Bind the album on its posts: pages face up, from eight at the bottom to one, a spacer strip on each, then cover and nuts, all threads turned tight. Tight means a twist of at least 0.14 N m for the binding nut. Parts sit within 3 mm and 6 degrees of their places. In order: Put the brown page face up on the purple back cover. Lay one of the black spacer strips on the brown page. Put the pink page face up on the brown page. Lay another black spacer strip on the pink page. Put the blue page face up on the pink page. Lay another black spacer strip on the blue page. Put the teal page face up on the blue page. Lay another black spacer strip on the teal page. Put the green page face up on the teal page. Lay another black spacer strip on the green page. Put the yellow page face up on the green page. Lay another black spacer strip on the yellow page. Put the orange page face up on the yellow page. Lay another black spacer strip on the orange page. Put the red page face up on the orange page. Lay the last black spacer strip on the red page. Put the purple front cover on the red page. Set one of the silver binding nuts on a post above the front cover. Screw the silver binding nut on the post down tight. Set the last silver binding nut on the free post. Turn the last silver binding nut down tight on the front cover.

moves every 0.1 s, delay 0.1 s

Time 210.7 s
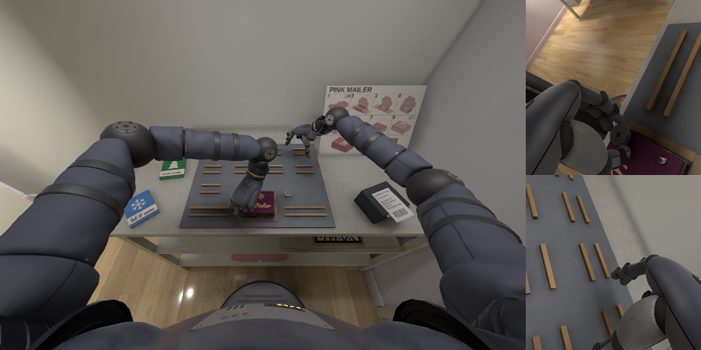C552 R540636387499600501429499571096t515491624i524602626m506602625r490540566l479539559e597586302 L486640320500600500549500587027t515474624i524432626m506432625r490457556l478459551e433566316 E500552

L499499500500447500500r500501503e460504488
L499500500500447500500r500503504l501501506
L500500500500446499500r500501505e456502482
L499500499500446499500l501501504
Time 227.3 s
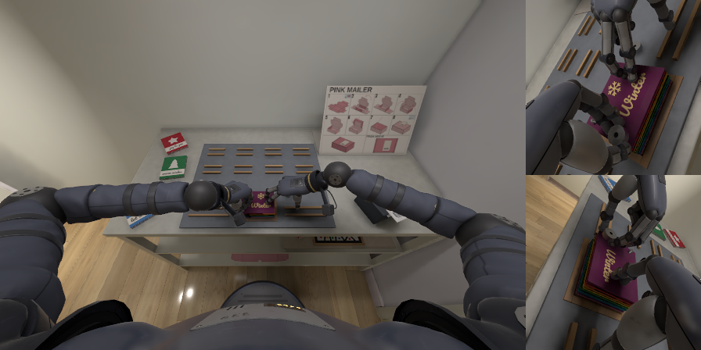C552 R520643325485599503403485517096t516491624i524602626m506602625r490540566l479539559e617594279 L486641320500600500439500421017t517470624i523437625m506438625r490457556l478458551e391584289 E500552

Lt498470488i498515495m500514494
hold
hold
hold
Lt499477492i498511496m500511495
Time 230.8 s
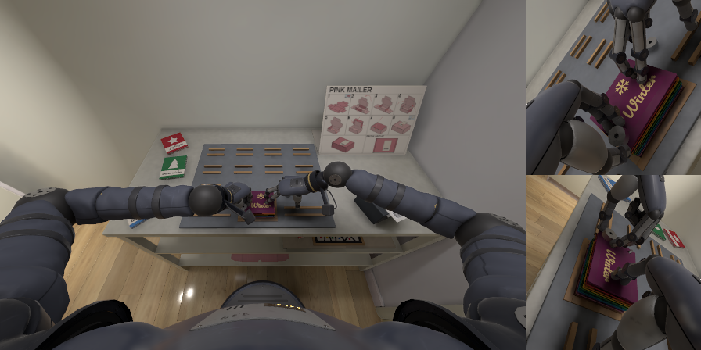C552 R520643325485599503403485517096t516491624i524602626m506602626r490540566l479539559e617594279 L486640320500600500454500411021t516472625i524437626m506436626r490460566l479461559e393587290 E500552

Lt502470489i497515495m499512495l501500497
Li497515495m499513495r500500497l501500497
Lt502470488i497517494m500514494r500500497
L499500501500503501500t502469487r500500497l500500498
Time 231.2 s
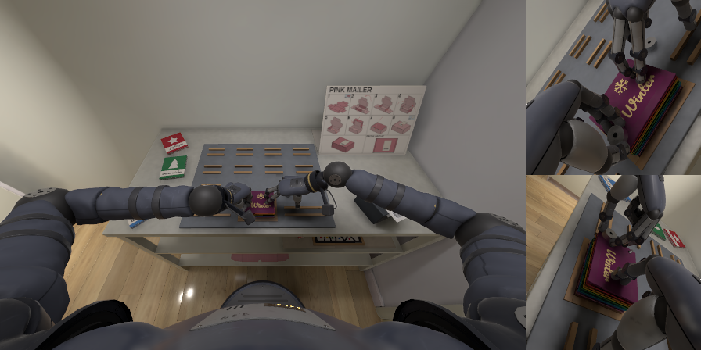C552 R520643325485599503403485517096t516491624i524602626m506603625r490540566l479539559e617594279 L486640320500600500454500411017t516469625i524438626m506436625r490460562l479461556e393587290 E500552

L499500501500507501500r500500497l500500498
L499500501500512500500t502471488i497515494m499513494l500499498
L499500501500517500500t501472489r500499497l500499498
L499500501500519500500t501473490i497514495m499512495l500499498
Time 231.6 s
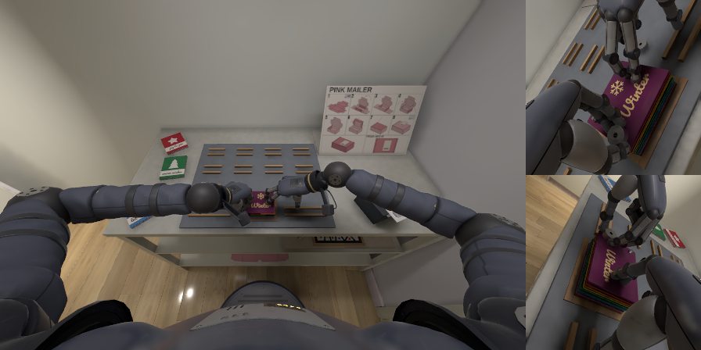C552 R520643325485599503403485517096t516491624i524602626m506602625r490540566l479539559e617594279 L486640320500600500443500418017t517469624i524438626m506436625r490460559l479460553e392585289 E500552

L499500501500520500500t500474490
L499500501500520500500r499499499l500499499
L499500501500519500500m500511495l500499499e496483503
L499500502500515500500
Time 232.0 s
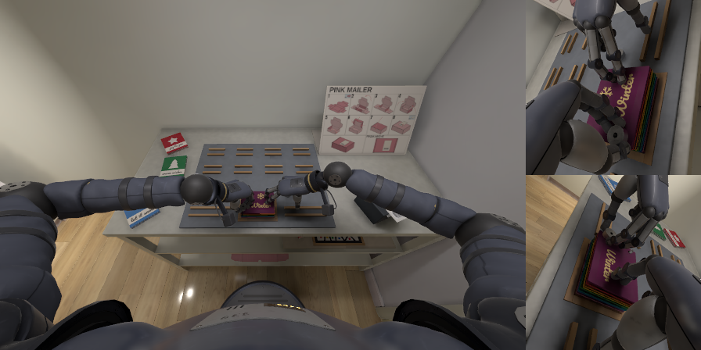C552 R520643325485599503403485517096t516491624i524602626m506602625r490540566l479539559e617594279 L485640320500600500422500438017t517469624i524438626m505437625r490459557l478459552e389580289 E500552

Rm500498501 L500500502500510499500t499475490r500498499
L500500501
hold
Lt499473490
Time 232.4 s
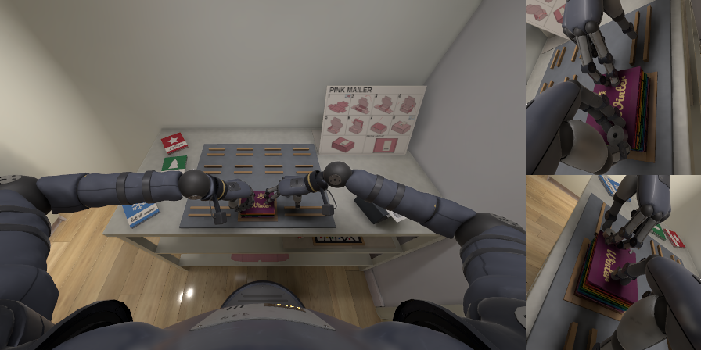C552 R520643325485599503403485517096t516491624i524602626m506602625r490540566l479539559e617594279 L485640321500600500415501448017t517469624i524438626m505437625r490457556l478458551e388576290 E500552

hold
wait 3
Lt499486496i499507498m500506498
Lt500500499i500500501m500501500
Lt500501500i500498500m500498500
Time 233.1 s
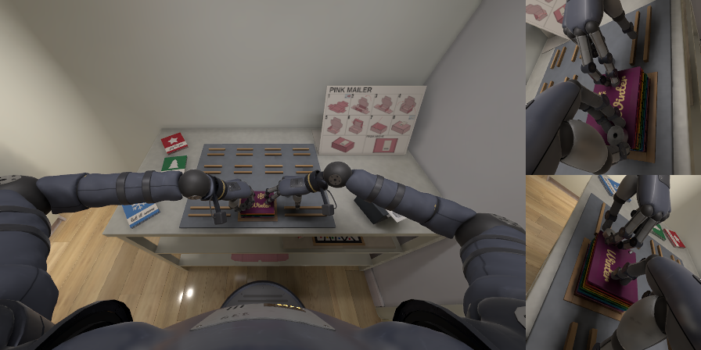C552 R520643325485599503403485517096t516491624i524602626m506602625r490540566l479539559e617594279 L485640321500600500415501448018t516470625i524438626m505436625r490457556l478458551e388576290 E500552

Lt500502500i500498500m500497500
Lt500503500i500497499m500496500
Rm500497500 Lt499507499i500491499m500493500r500501502l500501501
Li499493499m500496500r500500504l501503503
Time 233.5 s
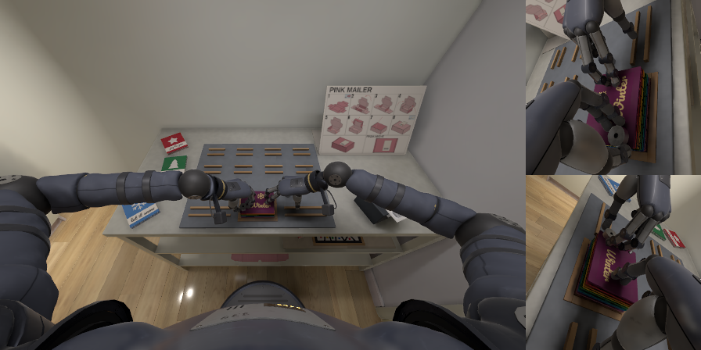C552 R520643325485599503403485517096t516491624i524602626m506602625r490540566l479539559e617594279 L485640321500600500415501448025t516474625i524435626m506433625r490457556l478458551e388576290 E500552

Lt499503500r500501505l501502505
Lm501500500r500503505
Lr500503504l500500502
Lr500502503l500500502
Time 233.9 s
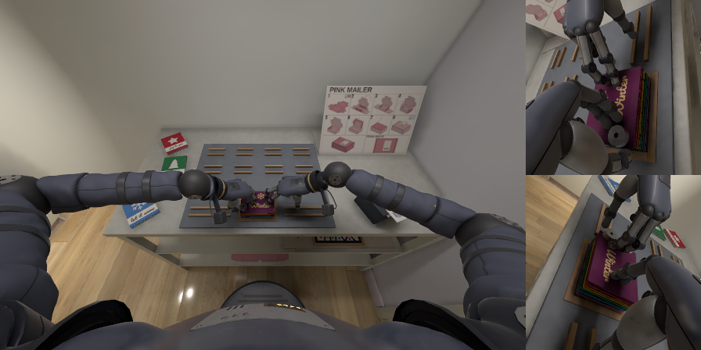C552 R520643325485599503403485517096t516491624i524602626m506602625r490540566l479539559e617594279 L485640321500600500415501448034t515478624i523429625m506429625r490459562l479461556e388576290 E500552

Li500501500r500500502
Lr500500502
Rm500498501 Ll501500502
Lr500500502
L500500500500497501500t500497499m500501500r500499501
L500500500499491501500t500492499i500502500m500503499r500499499
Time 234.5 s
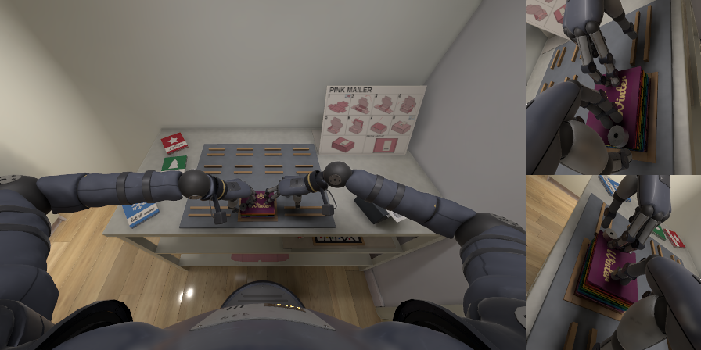C552 R520643325485599503403485517096t516491624i524602626m506602625r490540566l479539559e617594279 L485640321500600500415500447034t515478624i523429625m507429625r490460566l479461559e388576290 E500552

L500500499499479500500t500497500i501500500m500501500r500499500l500500501
L501500499500464500500t500494499i500503500m500503499r500500499l500500499
L501499500501462500500t500504501i500500501m500499501r500500501l500500501
L501499501501472500500
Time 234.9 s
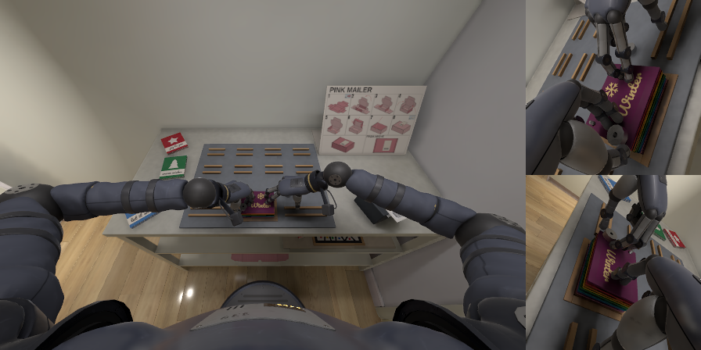C552 R520643325485599503403485517096t516491624i524602626m506602625r490540566l479539559e617594279 L486640320500600499440500420025t515472624i524431625m506432624r490460565l479461559e390582289 E500552

L501500501500485500500i500499500l500500501
L500500500500494500500
hold
hold
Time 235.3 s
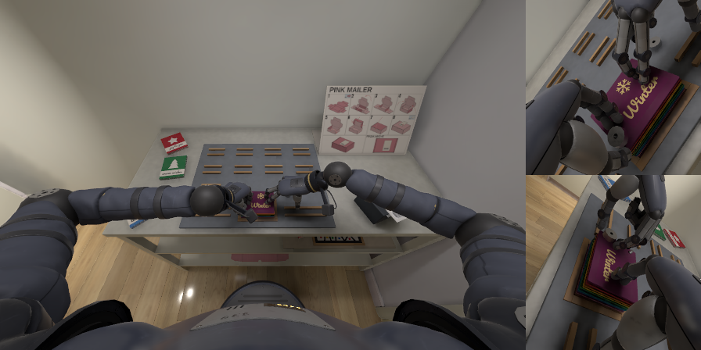C552 R520643325485599503403485517096t516491624i524602626m506602625r490540566l479539559e617594279 L486640320500600500458500409031t515476625i524431625m507430626r490460566l479461560e394588290 E500552

hold
L500501501t500494500i500504500m500505500
L499502501t500493500i500510500m500506500
Lt500493500i500505500m500506500
Lt500499500i500506500m500506500
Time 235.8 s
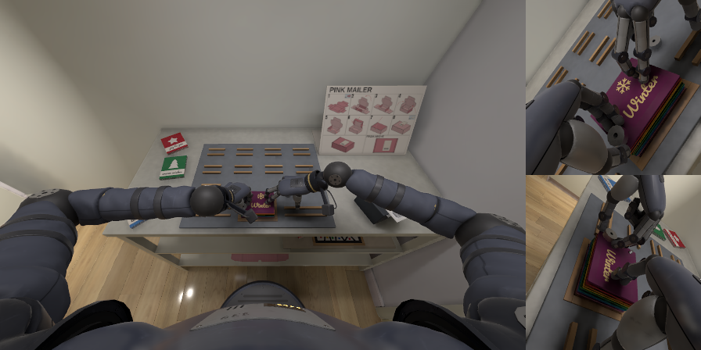C552 R520643325485599503403485517096t516491624i524602626m506602625r490540566l479539559e617594279 L485640321500600500458500409022t515472625i524436626m507435626r490460566l479461560e394588290 E500552

Lt500493498i499503499m500504499r500500499
Lt501481494i499509497m499509496r500500497l500500498
Lt503470488i498513495m499513493l501500497
Lt503469487i498515495m499514493r500500497
Rm500497500 Lt502469487i497515495m499516493r500500497l501499497
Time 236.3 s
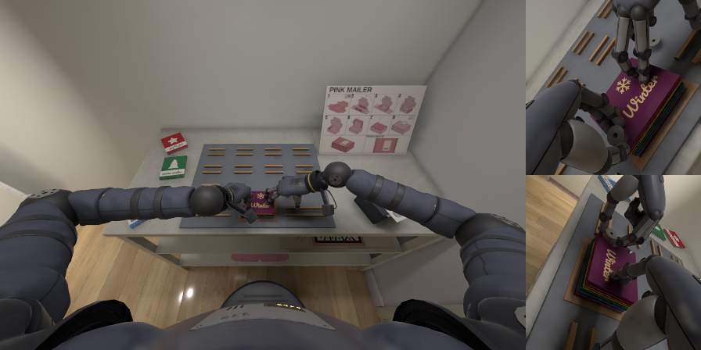C552 R520643325485599503403485517096t516491624i524602626m506602625r490540566l479539559e617594279 L485641321500600500458500409018t516470624i524438625m506436626r490460564l479461558e394588290 E500552

L500500501500501500500r500500497
L499500501500503500500r500500497l501500498
L499500501500506500500r500500497l500500498e496492500
Rm500497501 L499500501500512500500
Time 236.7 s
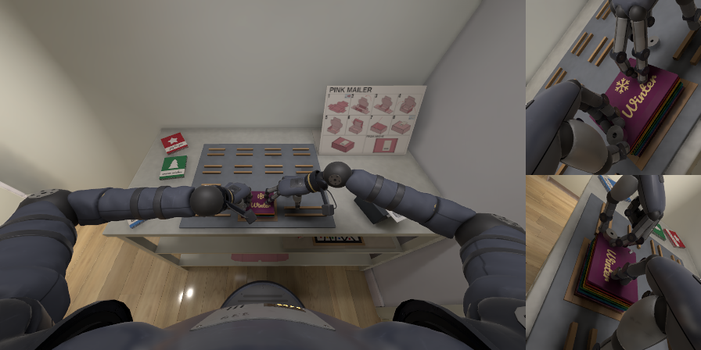C552 R520643325485599503403485517096t516491624i524602626m506602625r490540566l479539559e617594279 L486641320500600500456500410017t516469624i524438625m505437625r490460561l479460555e393588290 E500552

L499500501500517500500t501470488r500499497l500500498
L499500501500519500500
L500500501500520500500t499471488m501514493l500499498
L499500501500520500500
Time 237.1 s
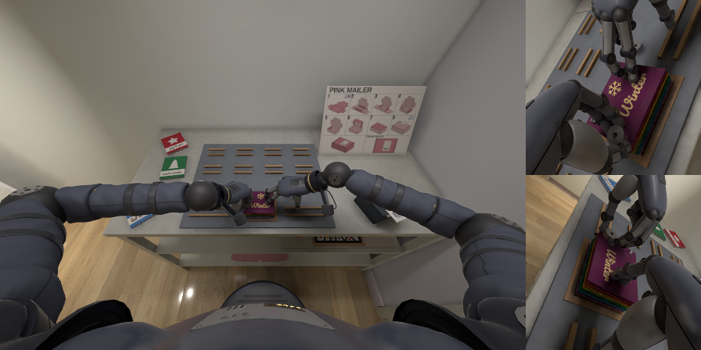C552 R520643325485599503403485517096t516491624i524602626m506602625r490540566l479539559e617594279 L485641321500600500437500422016t518469624i523438625m505437625r491459557l479460553e390583289 E500552

L499500501500519500500t498472489i498514495m500513494r499499499
L500500501500515500500
L500500501500510500500t497473489r499499499l500499499
L500500502500506500500
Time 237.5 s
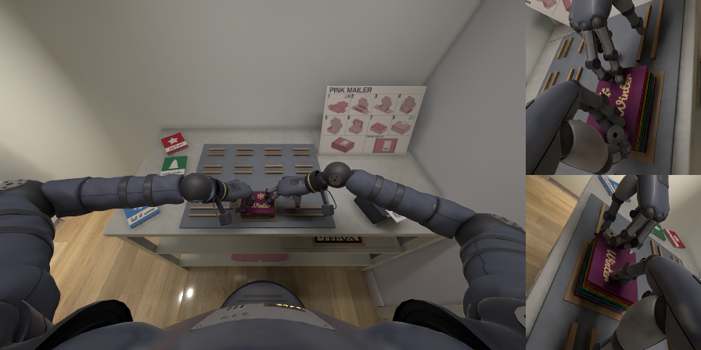C552 R520643325485599503403485517096t516491624i524602626m506602625r490540566l479539559e617594279 L485641321500600500419500441017t518469624i524438625m506437625r490458556l478459551e388578289 E500552

Li498513495r500499499
hold
Lt497473489
Lt497472489
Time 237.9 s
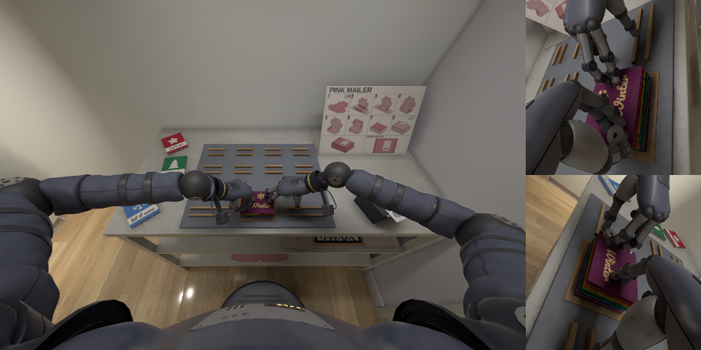C552 R520643325485599503403485517096t516491624i524602626m506602625r490540566l479539559e617594279 L485641321500600500416500445017t517469624i524438625m506437625r490457556l478458551e388577290 E500552

hold
hold
Lt498485495i499507498m500507497
Lt501500500i500499500m500501500
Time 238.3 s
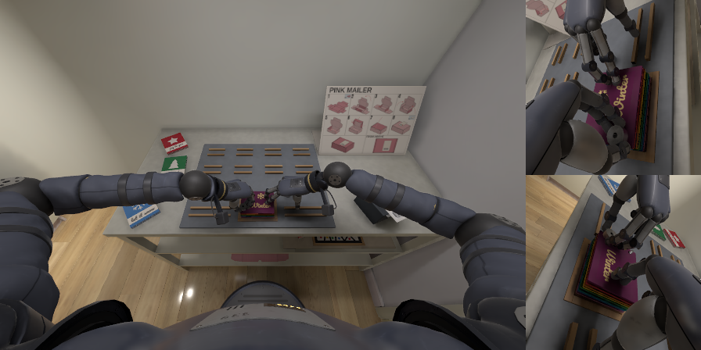C552 R520643325485599503403485517096t516491624i524602626m506602625r490540566l479539559e617594279 L485641321500600500416500445016t517469624i524438625m506437625r490457555l478458551e388577290 E500552

Lt500501500i500498500m500499500
Lt500502500i500497500m500497500
Lt499502500i500497500m500496500
L500500500t499506500i500493500m500493500r500501502l500501501
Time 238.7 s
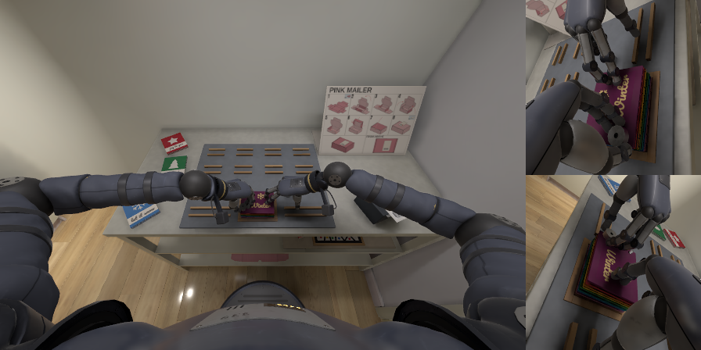C552 R520643325485599503403485517096t516491624i524602626m506602625r490540566l479539559e617594279 L485641321500600500416500445022t518472625i524436625m506435625r490457555l478458551e388577290 E500552

Lt498506499m500495500r500502506l501502505
Li499496500r500501504l500501504
L500500500t498501500m501499500r500501503l501502504
Lr500501505l501501504
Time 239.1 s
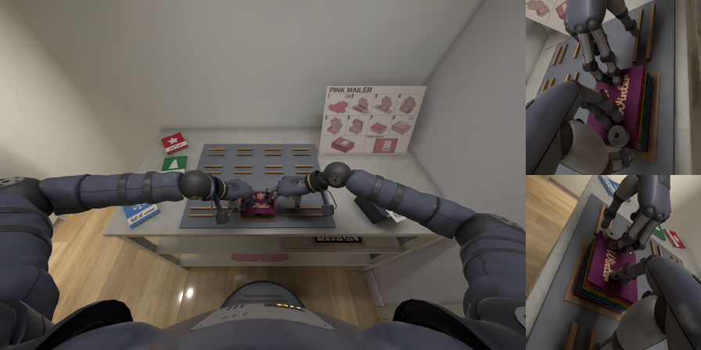C552 R520643325485599503403485517096t516491624i524602626m507602625r490540566l479539559e617594279 L485641321500600500416500445034t516478624i524429625m506429625r490459560l478460554e388577289 E500552

Ll501501504
Lr500500504l500499503
Ll500500501
Rm499498501 Lr500500501l500500501
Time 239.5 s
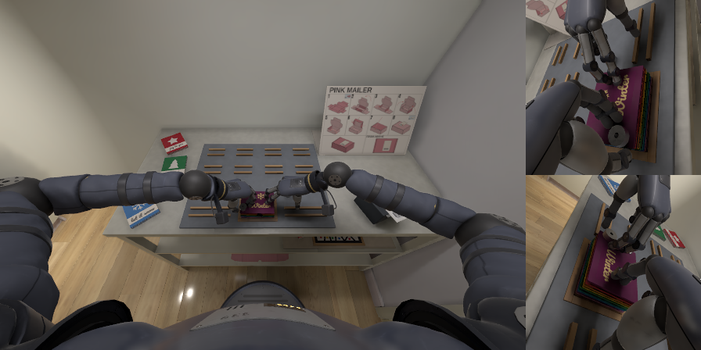C552 R520643325485599503403485517096t516491624i524602626m507602625r490540566l479539559e617594279 L485641321500600500416500445034t515478625i523429625m507429625r490460565l479461559e388577289 E500552

hold
L500500500500496500500t500499500i500501500m500501500
L500500500500490500500
L500501500500478500500t500499500e505512500
Rm500498500 L500501500500463500500
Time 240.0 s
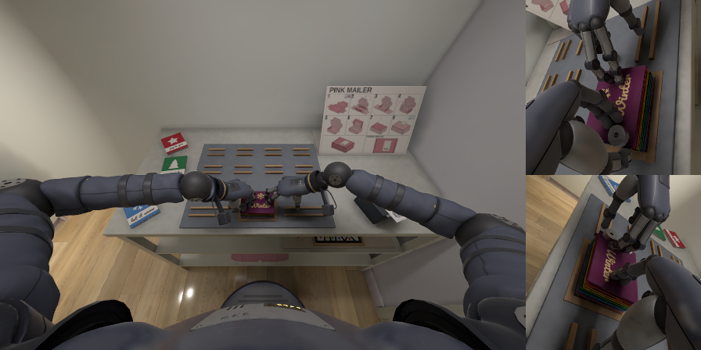C552 R520643325485599503403485517096t516491624i524602626m506602626r490540566l479539559e617594279 L485641321500600500420500440033t515477625i523430625m507429625r490460566l478461560e388579289 E500552

L501500500500452500500
L501500500500447500500
L500500501500446500500e543534515
L500500501500446501500
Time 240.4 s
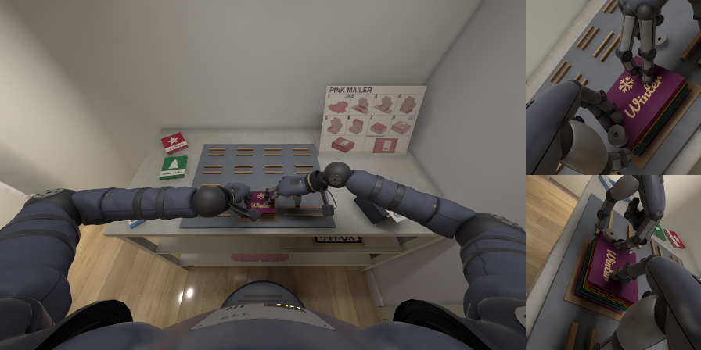C552 R520643325485599503403485517096t516491624i524602626m506602625r490540566l479539559e617594279 L485641321500600499472500404032t515477625i523430625m507430625r490460566l478461560e397591291 E500552

L501500500500451501500
L502500499500460501500e540504519
L501500499500468501500e530465536
L499500501500479501500e519460532
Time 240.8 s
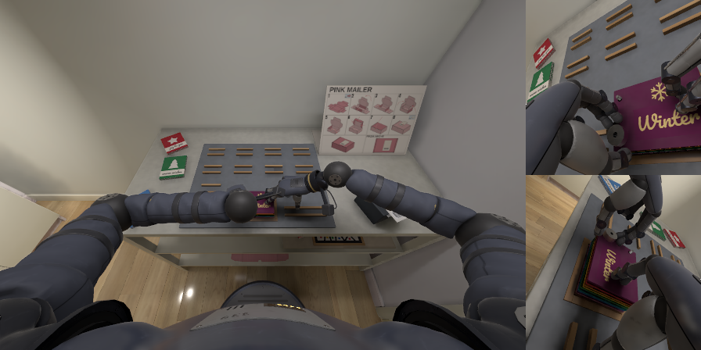C552 R520643325485599503403485517096t516491624i524602626m506602625r490540566l479539559e617594279 L486641321501600500541499409032t515477625i523430625m507430625r490460566l478461560e415600297 E500552

L498500501499489501500e510478516
hold
Rm499497501
hold
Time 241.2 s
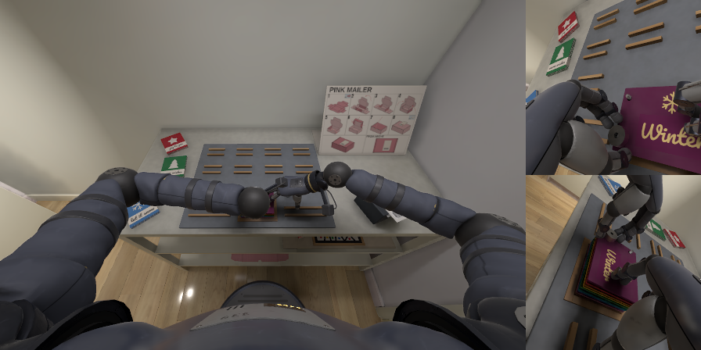C552 R520643325485599503403485517096t516491624i524602626m506603625r490540566l479539559e617594279 L485641321500600500559500419032t515477625i523430625m507430625r490460566l478461560e420589306 E500552

hold
L501500501500501500500t500496500i500503500m500504500e501496502
L501500501500502500500t500489500i500510500m500511500e501492504
Lt500492498i500503499m500504498l500500499e501491504
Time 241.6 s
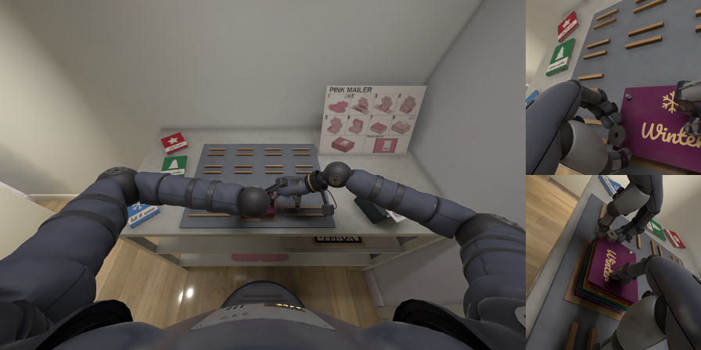C552 R520643325485599503403485517096t516491624i524602626m506602625r490540566l479539559e617594279 L485640321500600500559500419030t515476625i523431625m507431625r490460566l478461560e420589306 E500552

Rm500497501 Lt500499500i500502500m500503500l501500500
Lt500492498i500504499m499505498e501495502
Lt501481495i499510498m499511497r500499498l500499498
Lt503470488i498515495m499515493r500500497l500500497
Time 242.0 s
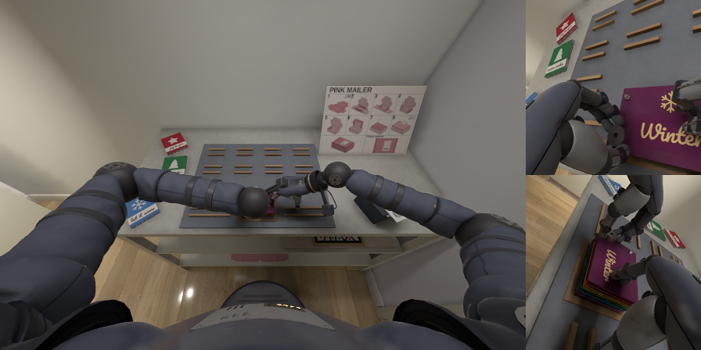C552 R520643325485599503403485517096t516491624i524602626m506602625r490540566l479539559e617594279 L486641321500600500558500418021t515472624i524436625m506436625r490460566l479461559e421586307 E500552

Rm500497500 Lt503469487i498514495m499515493l501500497
Li498514495m499516493r500500497l501499498
L500500501500501500500t502473490i498512496m500514494r500500497l501499498
L499500501500505500500t502472489i497513496m500515494l500500498e498490503
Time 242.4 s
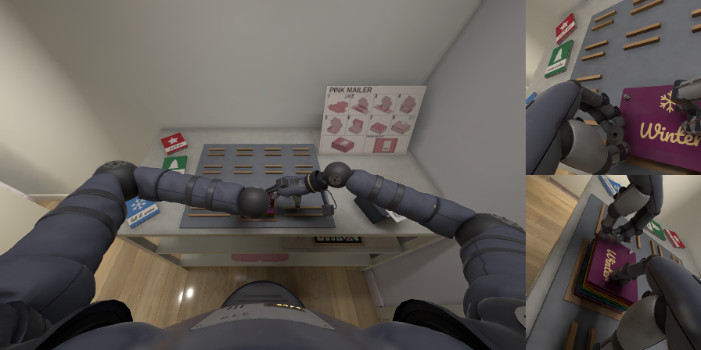C552 R520643325485599503403485517096t516491624i524602626m506602625r490540566l479539559e617594279 L486641321500600500557500418017t516469624i524438625m505437625r490460563l479461556e421586308 E500552

L499500500500510500500t501474490i497512496m500514494r500500497l500500498e495482505
L499500500500516500500t500477492i498510497m500512496l500500498
Rm500497501 L499500500500520500500t500474490i498512496m500513495r500499497l500499498e486484500
L500500501500522500500t500479493i498510497m501510496l500499498
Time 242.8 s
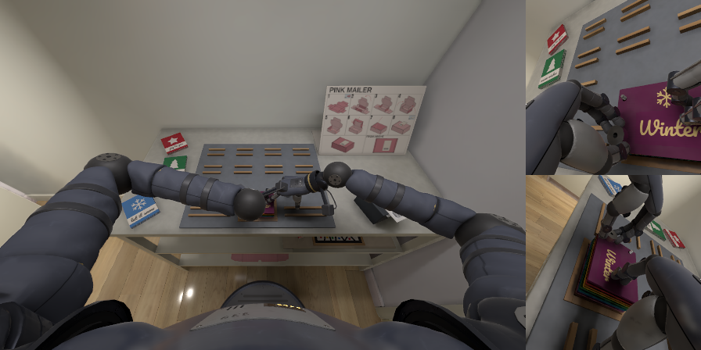C552 R520643325485599503403485517096t516491624i524602626m506602625r490540566l479539559e617594279 L485641321500600500545500411017t517470624i524438625m505438625r490460559l479460553e418580309 E500552

L500500501500521500500t499476491i498511496m500511495
L500500501500514500500t499474490i498512496r499499499l500499499
L500500501500507500500t499473489i498513495m500512494l500499499
Lt500470488i498514495m500513494r500499499
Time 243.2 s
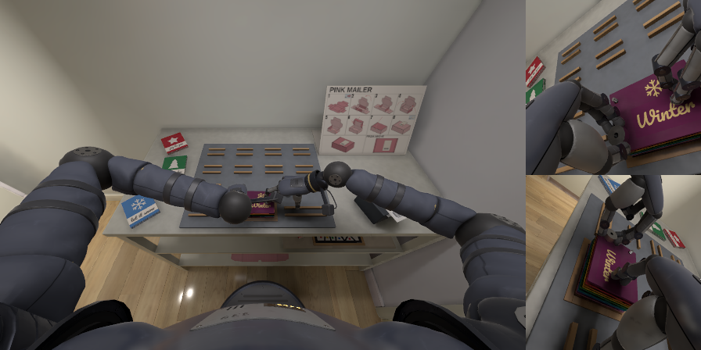C552 R520643325485599503403485517096t516491624i524602626m506602625r490540566l479539559e617594279 L485640321500600500519500402017t517470624i524438625m506438625r490459557l478459552e412575308 E500552

Lr500499499
hold
Lt499470488r500499499
hold
Rm499498501 L500500501500504500500
L500500501500510500500
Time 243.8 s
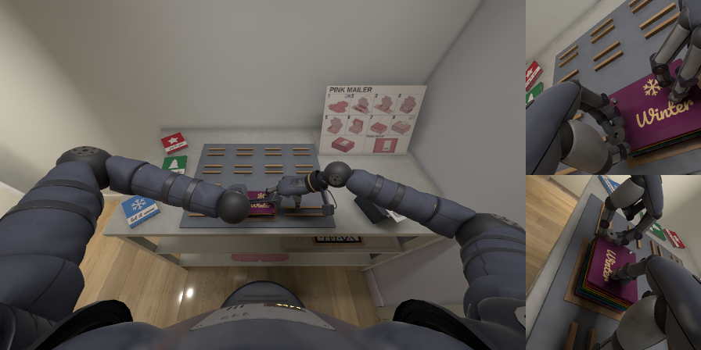C552 R520643325485599503403485517096t516491624i524602626m506602625r490540566l479539559e617594279 L485640321500600500517500402017t517470624i524438625m506438625r490457556l478458551e412575308 E500552

L500500501500516500500t499471488e487489496
L500500501500519500500
L500500501500518499500
Rm500498500 L500500501500516499500
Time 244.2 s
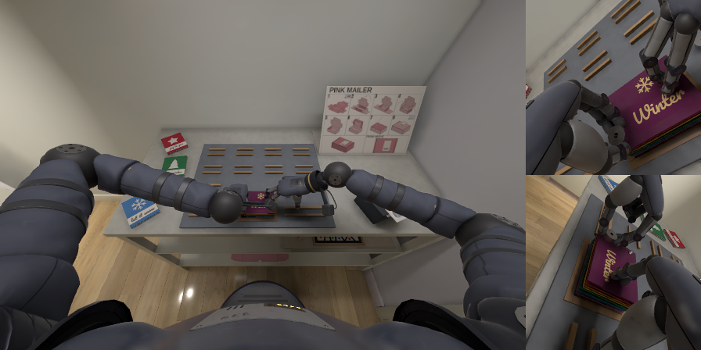C552 R520643325485599503403485517096t516491624i524602626m506602626r490540566l479539559e617594279 L485641321499600500497500400017t516470624i524438625m506438625r490457556l478458551e407572306 E500552

L500500501500510500500
hold
Rm500499501
Lt498472489m500512495
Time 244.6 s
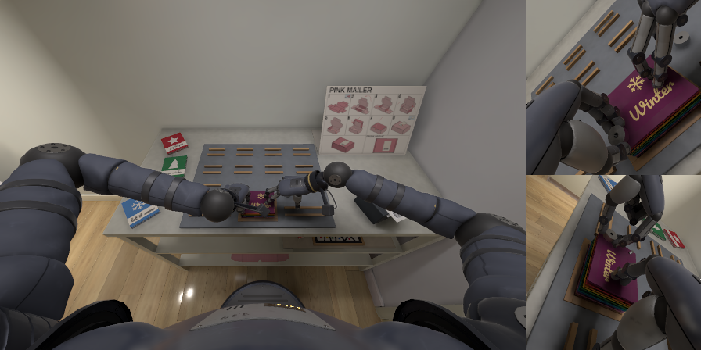C552 R520643325485599503403485517096t516491624i524602626m506602625r490540566l479539559e617594279 L485641321500600500482500402017t517470624i524438625m506438625r490457556l478458551e403570304 E500552

hold
hold
L500500501500504500500e498494500
L500500501500509500500
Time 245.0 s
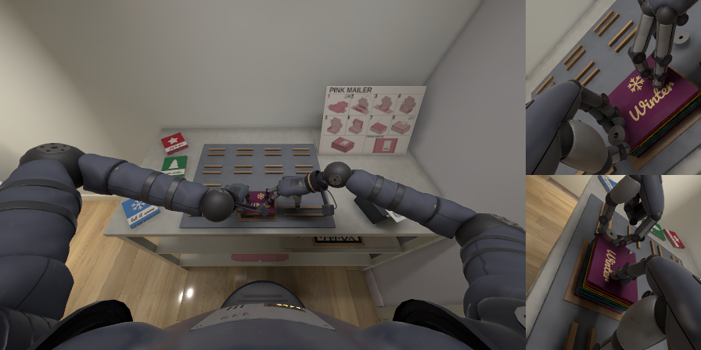C552 R520643325485599503403485517096t516491624i524602626m506602626r490540566l479539559e617594279 L485641321500600500482500402017t516470624i524438625m507438625r490457556l478458551e403570304 E500552

L500500501500515500500t498473489i498513495m499512495
L500500501500519500500
Rm500498500 L500500501500518500500
L499500501500514500500
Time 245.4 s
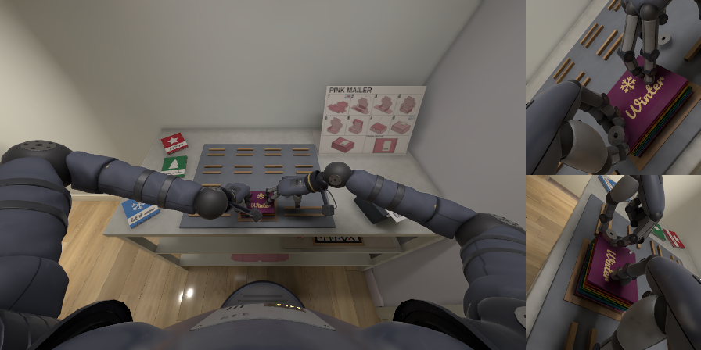C552 R520643325485599503403485517096t516491624i524602626m506602626r490540566l479539559e617594279 L485641321500600500463500407017t515470624i524439625m506438625r490457556l478458551e399566302 E500552

L499500501499508500500
L500500501499503500500
hold
Lt499472489
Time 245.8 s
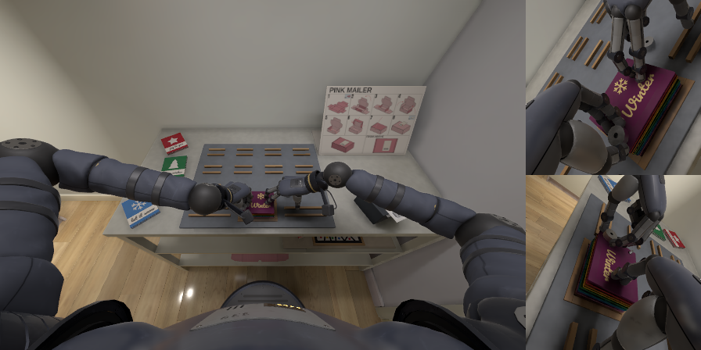C552 R520643325485599503403485517096t516491624i524602626m506602625r490540566l479539559e617594279 L485641321500600500451500413017t515470624i524439625m506438625r490457556l478458551e397564301 E500552

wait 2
L500500501500505500500e498493500
L500500501500510500500
L499500501500516500500
L499500501500520500500
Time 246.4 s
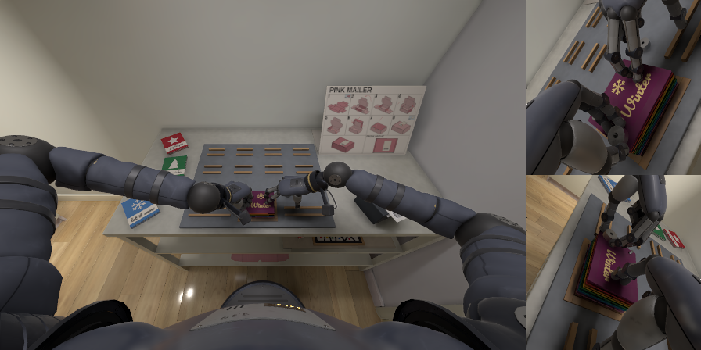C552 R520643325485599503403485517096t516491624i524602626m506602625r490540566l479539559e617594279 L485641321500600500445500416017t515470624i524439625m506438625r490457556l478458551e397562301 E500552

L499500501500521500500
Rm500498501 L500500501500519500500e499482501
L500500501500512500500
hold
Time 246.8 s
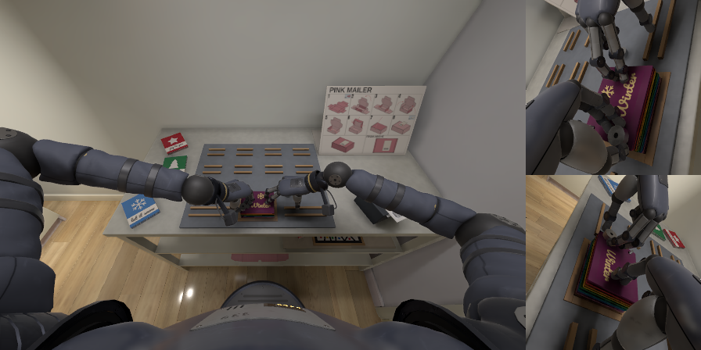C552 R520643325485599503403485517096t516491624i524602626m506602625r490540566l479539559e617594279 L485641321500600500424500435017t515470624i524439625m506438625r490457556l478458551e395556300 E500552

hold
L500500501500501500500
hold
L500500501499504500500t501472489i497513495
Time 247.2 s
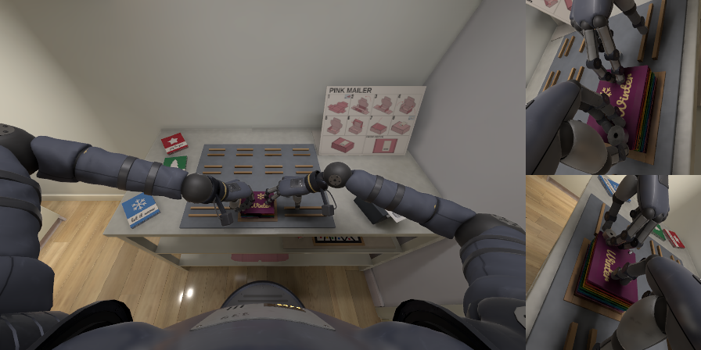C552 R520643325485599503403485517096t516491624i524602626m506602625r490540566l479539559e617594279 L485641321500600500421500439017t515470624i524439625m506438625r490457556l478458551e395555300 E500552

L500500501499508500500
L500500501500511500500
L499500501500511500500
R501502500499500498500 L500500501500507500500e502494501
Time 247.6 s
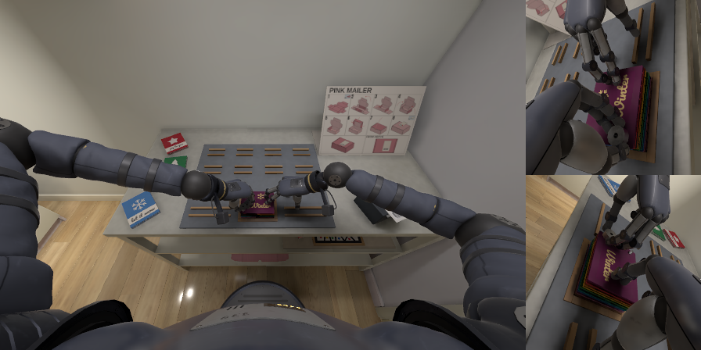C552 R520643325485599503403485517096t516491624i524602626m506602625r490540566l479539559e617594279 L485641321500600500415500447017t515470624i524438625m506438625r490457556l478458551e396552301 E500552

L500500501500503500500e499502499
Lt499471488i497515494m500512494e499503499
R500503500
hold
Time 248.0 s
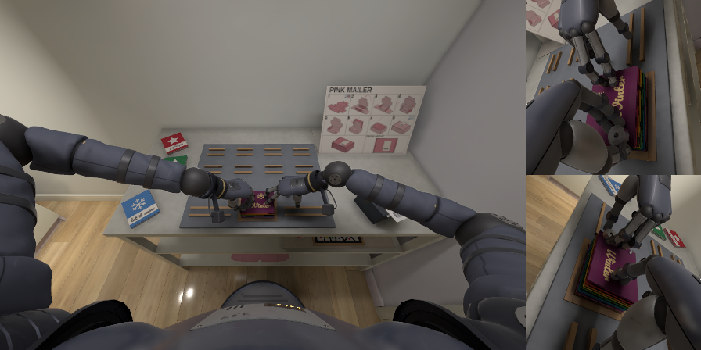C552 R520643325486599503403485517096t516491624i524602626m507603625r490540566l479539559e617594279 L485641321500600500412500452017t516470624i523438625m506438625r490457556l478458551e396550301 E500552

Rm499497501
Lt499478492i499511496m500509496
Lt499494498i500503499m500503499
Lt500501500i500499500m500499500
Lt500502500i499498500m500498500
Lt499503500i499497500m500497500
Lt499504500i500496500m500495500r500500501
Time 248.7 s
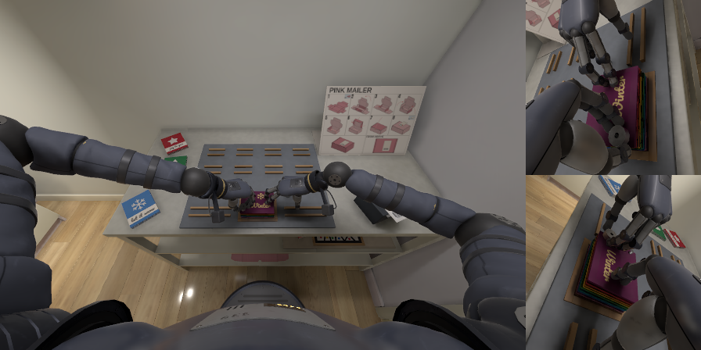C552 R520643325485599503403485517096t516491624i524602626m506602625r490540566l479539559e617594279 L485641321500600500412500452022t516473624i523435625m507436625r490457556l478458551e396551301 E500552

Lt499506500i500492500m500493500r500501502l500501501
Lt499504500i501495500r500502506l501502505
Rm500497501 Lt499502500r500501504l500502504
Lr500501506l501501506
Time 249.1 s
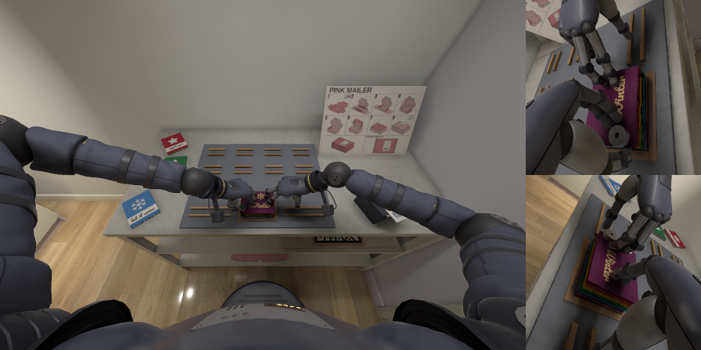C552 R520643325485599503403485517096t516491624i524602626m506602625r490540566l479539559e617594279 L485641321500600500412500452034t515478624i523429625m507429625r490459560l478460554e396550301 E500552

Lr500501505l500501504
Lt500499500l501501504
Rm500497500 Ll500500502
Lr500500501
hold
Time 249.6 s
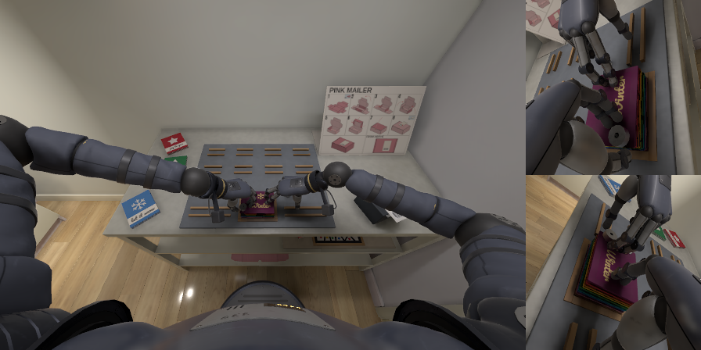C552 R520643325485599503403485517096t516491624i524602626m506602625r490540566l479539559e617594279 L485641321500600500412500452034t515477624i524429625m507429625r490460565l479461559e396550301 E500552

L500501500500499500500t500499500m500501500
Rm500497501 L500501500500493500500t500495499i500502500m500503499l500500499
L500500500500484500500t500499500i500499500m500501500l501500500
L500500500500469500500i500501500
L500501500500455500500e505540501
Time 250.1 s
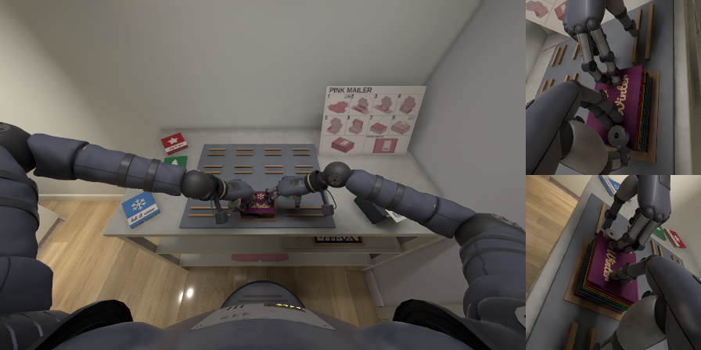C552 R520643325485599503403485517096t516491624i524602626m506603625r490540566l479539559e617594279 L485641321500600500418500443029t515474624i524430625m507431625r490460566l479461559e394555299 E500552

L500500501500448500500
L500500501500448500500e531531516
L501500501500452501500
Rm500497501 L501500500501459501500
